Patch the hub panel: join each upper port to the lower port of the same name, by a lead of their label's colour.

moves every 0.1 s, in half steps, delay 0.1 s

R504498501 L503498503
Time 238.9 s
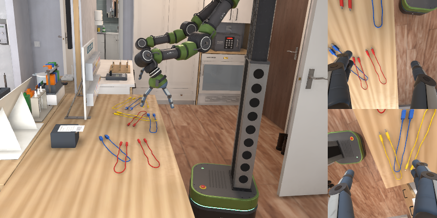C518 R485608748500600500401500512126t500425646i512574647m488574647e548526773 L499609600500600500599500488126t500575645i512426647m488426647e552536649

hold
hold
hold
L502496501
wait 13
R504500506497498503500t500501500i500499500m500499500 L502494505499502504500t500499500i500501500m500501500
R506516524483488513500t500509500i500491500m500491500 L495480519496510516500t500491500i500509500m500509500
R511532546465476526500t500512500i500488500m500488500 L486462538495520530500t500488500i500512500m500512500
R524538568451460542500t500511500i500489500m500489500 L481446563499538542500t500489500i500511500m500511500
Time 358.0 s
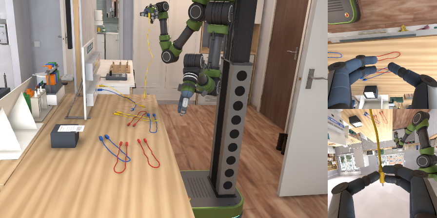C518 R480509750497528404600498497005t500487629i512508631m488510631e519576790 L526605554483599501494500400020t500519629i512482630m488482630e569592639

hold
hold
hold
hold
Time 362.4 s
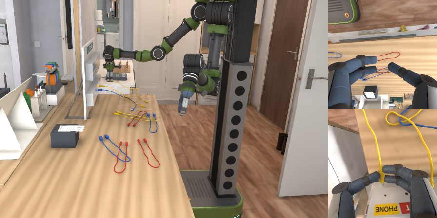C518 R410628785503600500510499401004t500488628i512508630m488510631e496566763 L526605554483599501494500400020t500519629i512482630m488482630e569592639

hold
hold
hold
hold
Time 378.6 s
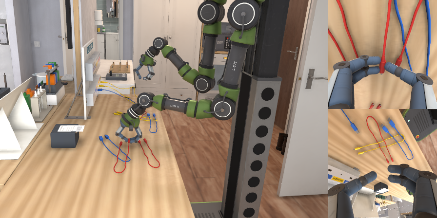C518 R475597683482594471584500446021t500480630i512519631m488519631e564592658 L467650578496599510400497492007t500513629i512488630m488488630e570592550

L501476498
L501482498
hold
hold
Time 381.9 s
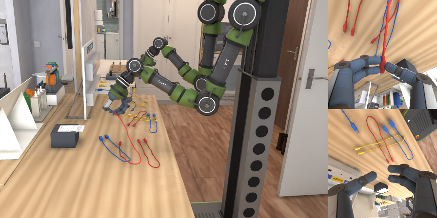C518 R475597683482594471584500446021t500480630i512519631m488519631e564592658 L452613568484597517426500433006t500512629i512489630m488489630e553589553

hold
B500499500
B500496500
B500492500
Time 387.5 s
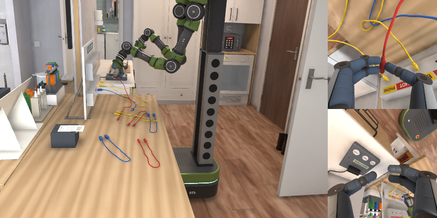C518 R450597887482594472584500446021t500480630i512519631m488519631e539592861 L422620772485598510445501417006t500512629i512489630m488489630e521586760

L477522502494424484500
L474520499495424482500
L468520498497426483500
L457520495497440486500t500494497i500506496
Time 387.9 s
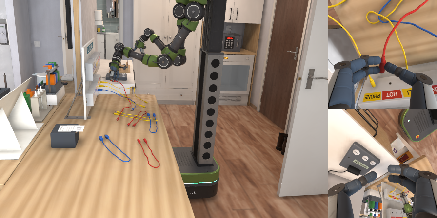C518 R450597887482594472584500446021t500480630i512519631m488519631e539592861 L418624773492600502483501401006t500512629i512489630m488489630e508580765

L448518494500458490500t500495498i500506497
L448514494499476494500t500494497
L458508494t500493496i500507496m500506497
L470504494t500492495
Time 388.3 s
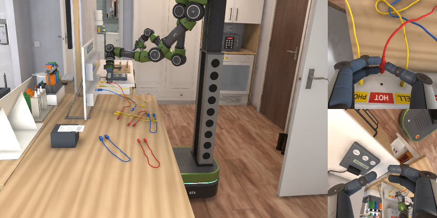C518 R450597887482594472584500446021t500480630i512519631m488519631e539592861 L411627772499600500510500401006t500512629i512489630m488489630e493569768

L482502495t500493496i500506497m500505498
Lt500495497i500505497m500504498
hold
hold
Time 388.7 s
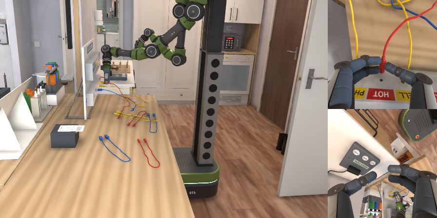C518 R450597887482594471584500446021t500480630i512519631m488519631e539592861 L406628771499600499512499401006t500512629i512489629m488489630e488564768

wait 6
L498496496501498503500t500492495i500507496m500506497
L491496496t500490494m500507496
L486494495501498506500i500508496m500508496
L485496494
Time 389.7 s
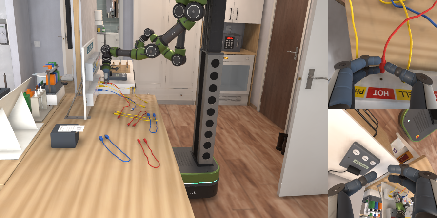C518 R450597887482594471584500446021t500480630i512519631m488519631e539592861 L405628771498600499513500401005t500512628i512489629m488489630e488564768

L486498495501500506500
L488502497501500506500
L492504497499500504500
L495504497499500504500
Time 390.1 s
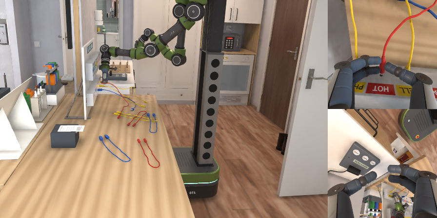C518 R450597887482594471584500446021t500480630i512519631m488519631e539592861 L403628771495600500513500401005t500512628i512489629m488489630e487563768

L497502498499500504500
L498502499499500504500
L498500499
L497498498499500504500
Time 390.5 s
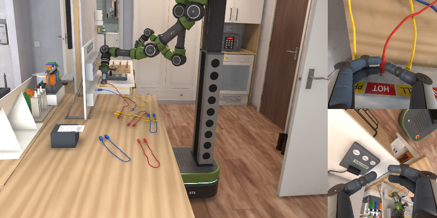C518 R450597887482594471584500446021t500480630i512519631m488519631e539592861 L402629770493600499513500401005t500512628i512489629m488489630e487563768

L494496498499500504500
L494494498499500504500
L494494498499500504500
Lt500490494i500509495
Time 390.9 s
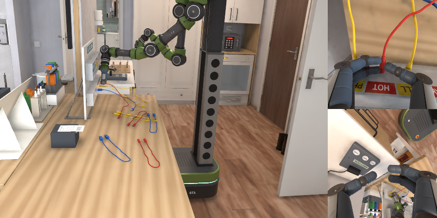C518 R450597887482594471584500446021t500480630i512519631m488519631e539592861 L401629770491600499513500401005t500512628i512489629m488489630e487563768

L497496498t500488493i500510494m500509495
Lt500487492i500511494m500511494
Lt500486491i500512493
Lt500487491m500511493
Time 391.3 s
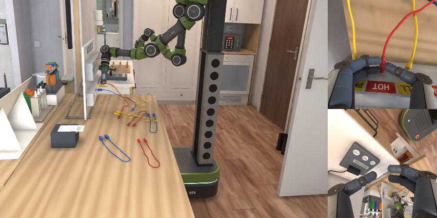C518 R450597887482594471584500446021t500480630i512519631m488519631e539592861 L401629770490600499513500401005t500511628i512489629m488489630e487563768

hold
hold
L491496499501500503500t500482486i500516490m500516489
L485496497t500480484i500518488m500518488
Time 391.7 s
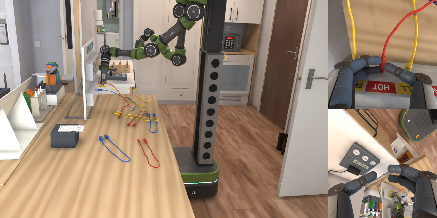C518 R450597887482594471584500446021t500480630i512519631m488519631e539592861 L401629770490600499513500401004t500511628i512489629m488489630e487563768

L481496497
L476494496t500481486i500519488
L482494495501500503500t500482488m500519487
hold
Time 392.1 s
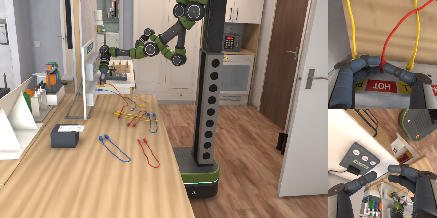C518 R450597887482594471584500446021t500480630i512519631m488519631e539592861 L399629770490599499513500401003t500509626i512489629m488490631e485561768

L491494496m500519486
L497494498t500481485i500518489m500518487
hold
hold
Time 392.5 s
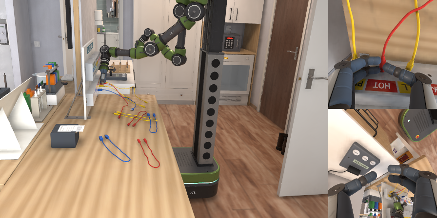C518 R450597887482594471584500446021t500480630i512519631m488519631e539592862 L399629770489599499513500401003t500509626i512489629m488490631e486562768

L497494498
hold
hold
L505496496501500498500
L512498496501500496500
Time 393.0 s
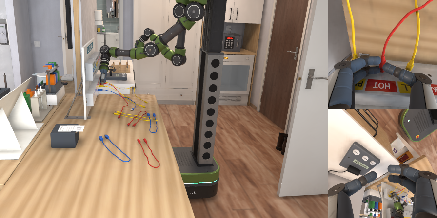C518 R450597887482594471584500446021t500480630i512519631m488519631e539592861 L399629770489599499513500401003t500509626i512489629m488489631e486562768

hold
hold
L501498496499498502500
L492498494499498504500
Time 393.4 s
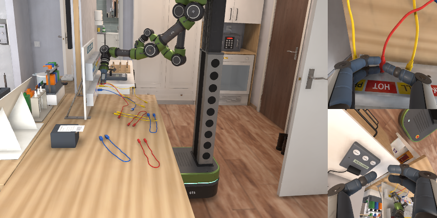C518 R450597887482594471584499446021t500480630i512519631m488519631e539592861 L400629770491600499513500401003t500509626i512489630m488489631e487563768

L486498493
L481498492
L481496492501500503500
hold
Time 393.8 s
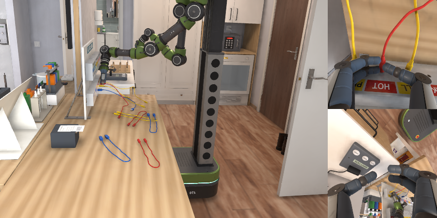C518 R450597887482594471584500446021t500480630i512519631m488519631e539592861 L399629770490599499513500401003t500509626i512489630m488489631e486562768

L490496493
L496496495
L498496496
hold
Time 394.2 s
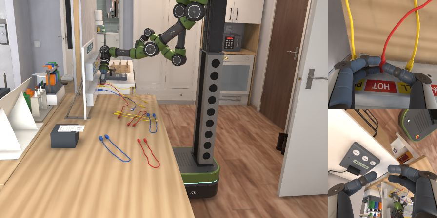C518 R450597887482594471584500446021t500480630i512519631m488519631e539592862 L399629770489599499513500401002t500509626i512489630m488489631e486562768

hold
hold
hold
L502496497t500490493i500510495m500510494
L509496497501500498500t500500499i500501500m500501500
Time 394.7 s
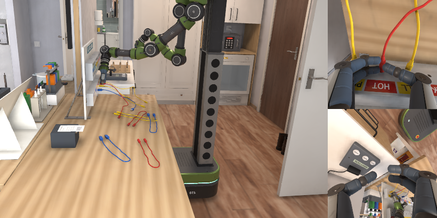C518 R450597887482594471584500446021t500480630i512519631m488519631e539592861 L399629770489599499513500401003t500509626i512489630m488489631e487563768

Lt500502500i500499500m500499500
L509498497501500496500t500503500i500498499m500497500
L511500498501498496500i500496500
L514502500502498494500i500497500m500498500
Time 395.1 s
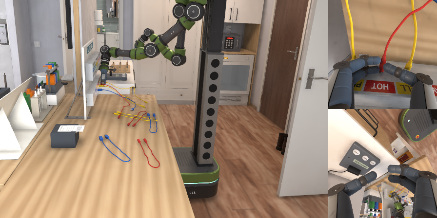C518 R450597887482594471584500446021t500480630i512519631m488519631e539592861 L400629770490600499513500401006t500511626i512488630m488487631e487563768

Lt500501501m500497500
Lt500503502i500499500m500498499
Lt500503502
Lt500503502
Lt500502502
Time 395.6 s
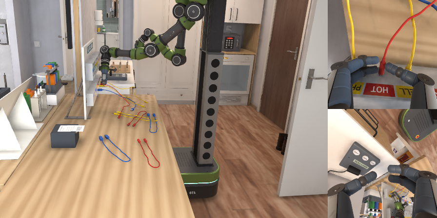C518 R450597887482594471584500446021t500480630i512519631m488519631e539592861 L402630770493600500514501401012t500514628i512485630m488484631e487563768

hold
Lt500501501
hold
Lt500496500i500504500m500504500
Lt500495500m500505500
Lt500495500i500505500m500505500
Lt500495500i500505500m500505500
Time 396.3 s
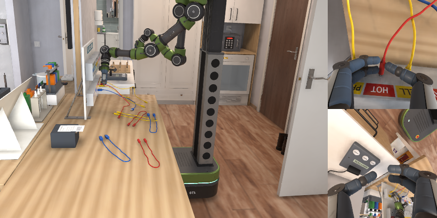C518 R450597887482594471584500446021t500480630i512519631m488519631e539592861 L402630770493600500514501401008t500513630i512488630m488487631e487563768

Lt500501500i500505500m500500499
Li500505500m500500499
Lt500499499i500502500m500501499
Lt500494497i500501499m500504499
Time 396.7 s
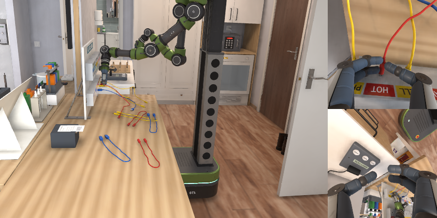C518 R450597887482594471584500446021t500480630i512519631m488519631e539592861 L402630770493600500514501401005t500513630i512493631m488488630e487563768

L501498498t500493497
L495498497499500504500i500501498
L488496497500500507500i500502499m500505497
L483496496499500509500i500502499m500506497
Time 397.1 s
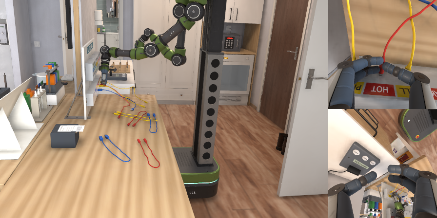C518 R450597887482594471584500446021t500480630i512519631m488519631e539592861 L401629770492600499514501401001t500508628i512494629m488488631e487563768

L482496495t500497499i500502499m500507496
L486498495m500508495
Lt500496498i500502499
L501500498500500500500t500495498m500509495
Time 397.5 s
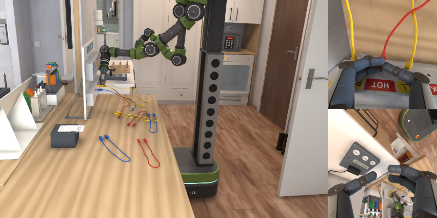C518 R450597887482594471584500446021t500480630i512519631m488519631e539592861 L399629770489599499513500401000t500508628i512496628m488488631e486562768

L508500498i500502499
Lm500510494
Lt500494497i500502499m500511494
hold
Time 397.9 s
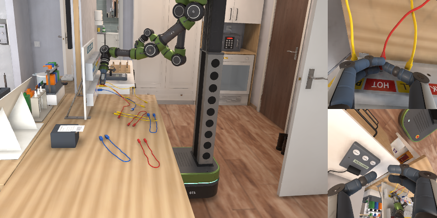C518 R450597887482594471584499446021t500480630i512519631m488519631e539592861 L399629770489599499513500401000t500508629i512497628m488488631e487563768

Lt500493496i500503499m500512493
hold
Lt500493496i500503499m500513492
Lt500492495i500505498m500505499
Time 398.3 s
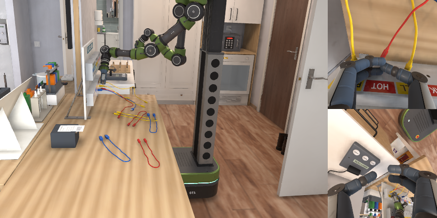C518 R450597887482594471584500446021t500480630i512519631m488519631e539592861 L400629770489599499513500401000t500505627i512497628m488497626e487563768

L503498499
Lt500491494i500506497m500504499
Lt500491494m500505498
Lt500491494i500507497m500506497
Lt500492494i500506497
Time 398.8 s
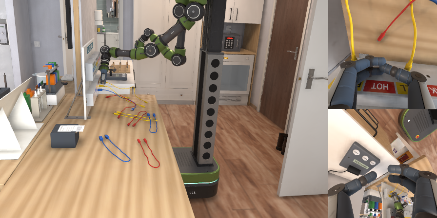C518 R450597887482594471584500446021t500480630i512519631m488519631e539592861 L400629770489599499513500401000t500503626i512498628m488497628e487563768

Lt500499498i500500499m500499500
Lt500511501i500489502m500489502
Lt500517503i500483503m500484503
hold
Lt500508502i500492501m500493501
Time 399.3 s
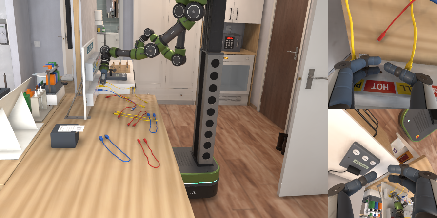C518 R450597887482594471584500446021t500480630i512519631m488519631e539592861 L400629770489599499513500401011t500515628i512486630m488486630e487563768

hold
hold
R504498491 L508492498
R504500469500498500500 L524476500
R505504438500494500500 L549458499
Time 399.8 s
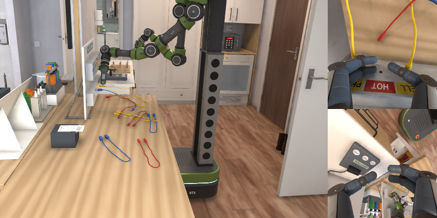C518 R450597887482594471584500446021t500480630i512519631m488519631e539592861 L400629770489599499513500401020t500519630i512482631m488482630e487563768

R507506408500486500500 L577446494501502503500
R509506383502478501500 L599442482501504503500
R509508361503468499500 L615446462499512504500
R510510350503460499500 L623452443500522507500
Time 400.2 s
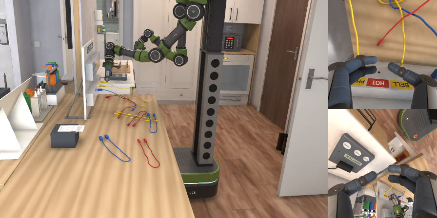C518 R450598875484594471587499451021t500480630i512519631m488519631e544592860 L409622769488599499512501401020t500519630i512482631m488482630e498573766

R510512343501454498500 L624456420500532507500
R510510343500452500500 L622458402500540507500
R509510344500454500500 L618458387499546509500
R510510350500458500500 L613460379499552512500
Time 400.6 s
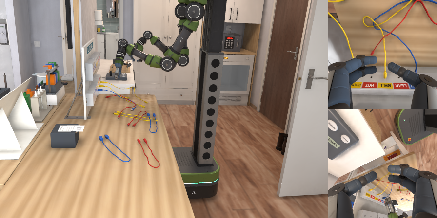C518 R452600851492595470596500472021t500480630i512519631m488519631e547592861 L428615759484599502498501400020t500519630i512482631m488482630e518585759

R508510363500466500500 L610460374500556514500
R507508382500474500500 L608458373502558516500
R508506406 L605458373504558515500
R505504431 L604458375504556515500
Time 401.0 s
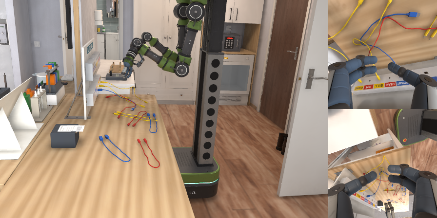C518 R453602829498595469600499492021t500480630i512519631m488519631e544592862 L445609739479597508468501405020t500519630i512482631m488482630e540591752

R504502459 L601458375505552513500
L597460382504546512500
L587464392503536509500
L577470407503528507500
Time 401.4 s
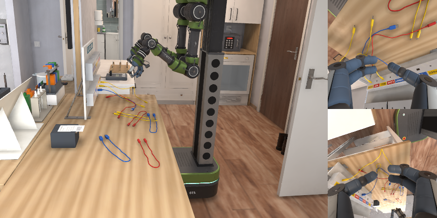C518 R454603820499595469600499495021t500480630i512519631m488519631e542592862 L463601717475595520440501420020t500519630i512482631m488482630e554592752

R502498501 L560474425501518506500
L547480445
L530488467
hold
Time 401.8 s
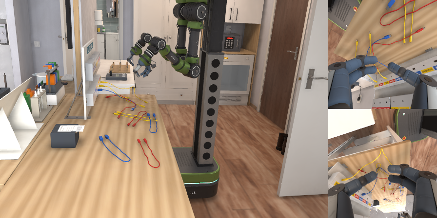C518 R453603820499595469600499495021t500480630i512519631m488519631e542592862 L471598706475594524433500426020t500519630i512482631m488482630e554592752

hold
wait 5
L501500503
hold
hold
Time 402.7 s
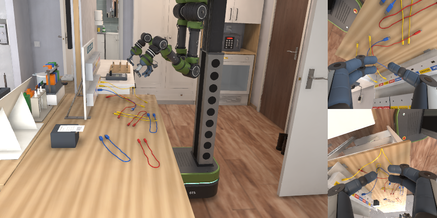C518 R453602820499595469600499495021t500480630i512519631m488519631e542592862 L473597704475594523432500427020t500519630i512482631m488482630e553592751

hold
B500501500
B500505500
B500511500
B500519499
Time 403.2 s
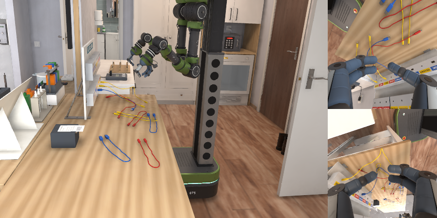C518 R454603819499595469600499495021t500480630i512519631m488519631e542592860 L473597704475594523432500427020t500519630i512482631m488482630e554592749

L503500495 B500527499
B500534499
B500539499
B500545499
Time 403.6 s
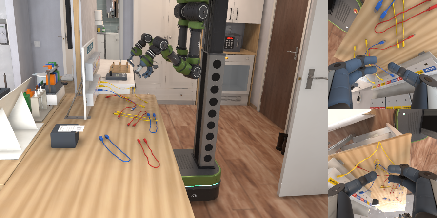C518 R455603809499595469600499495021t500480630i512519631m488519631e543592850 L474597694475594523432500427020t500519630i512482631m488482630e555592740

B500550499
B500555498
B500558498
B500562498
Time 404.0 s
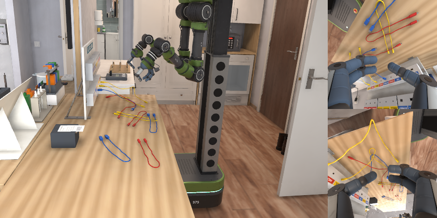C518 R458602788499595469600499494021t500480630i512519631m488519631e546592829 L476597673475594523432500427020t500519630i512482631m488482630e557592719

B500565498
B500566498
B500567498
B500567498
